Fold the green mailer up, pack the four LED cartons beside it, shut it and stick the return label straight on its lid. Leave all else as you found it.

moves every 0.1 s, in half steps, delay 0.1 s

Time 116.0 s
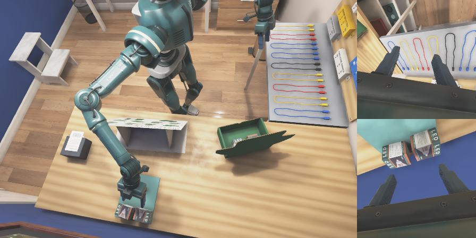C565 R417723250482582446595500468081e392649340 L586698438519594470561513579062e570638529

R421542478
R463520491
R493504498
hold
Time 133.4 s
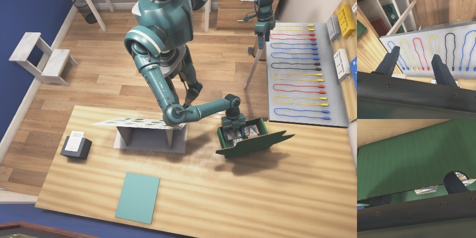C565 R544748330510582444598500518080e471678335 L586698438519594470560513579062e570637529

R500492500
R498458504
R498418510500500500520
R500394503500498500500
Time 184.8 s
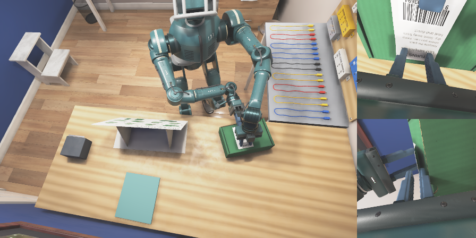C565 R550732338515514402497599513012e467716380 L554737317503596473600499509034e573682404

R500500504502500500500
R496500526504500500500
R486496546508500502508e490494496
R454488540518492504500e450486484
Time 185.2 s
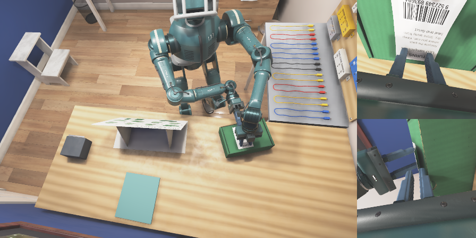C565 R549732342516516402497599516013e467716380 L554737317503596473600499509034e573682404

R422476521524484504523e400476473 L500504500
R406460509520480504500 L500490502
R408446505516480504531 L498474508
R416436499512482504500 L494474536
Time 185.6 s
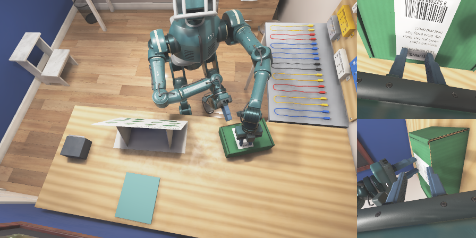C565 R533725346526530408492595529042e450712376 L553736318503596473600499509034e573682404

R424430491512484504500 L490492562
R430424483512484504500 L494518552e548474524
R436424477510486504500 L496532524
R458448482506492502500 L498510508
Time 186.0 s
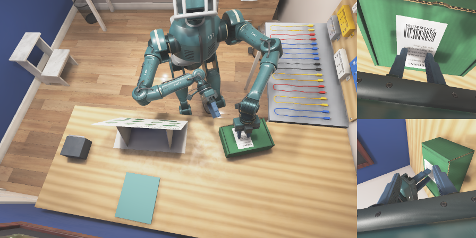C565 R517710344536539415485592536060e427703377 L552736327503596473600499509034e583676409

R486480494 L500480508
L496476536
R500500500500500500500 L487492564
R500500500 L492514552
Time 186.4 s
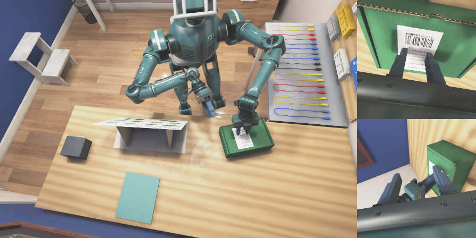C565 R514706343538541417483591537060e420700379 L551734333503596473600499509034e585673411

L496532522
L500530504
L500512500
hold
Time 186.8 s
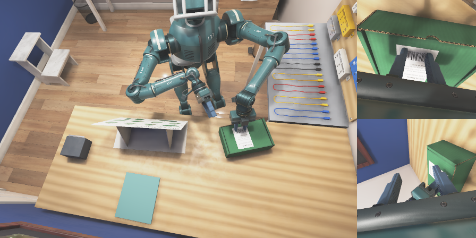C565 R514705343538541417483591537060e420700379 L550738338503596473600499509034e590672414

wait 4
R502502498
hold
hold
hold
L502468502
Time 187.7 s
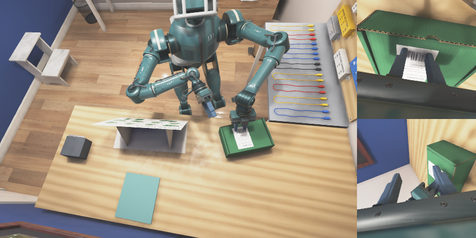C565 R514706342538541417483591537060e420700378 L550738338503596473600499509034e590672414

L508432508502500500536
L534416528498500506500e538460542
L562428550496500512500e575468569
L578434563494500516500e591482583
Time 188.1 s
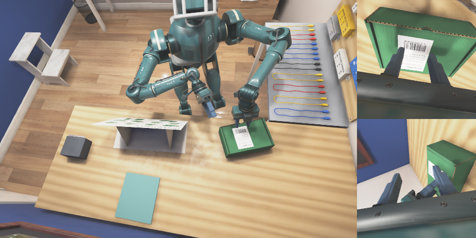C565 R514706342538541417483591537060e420700379 L553727340502596473600501509049e593667418

L579436565494500518500e587494589
L577434565496500518500
L574440561496500516500
L546464536
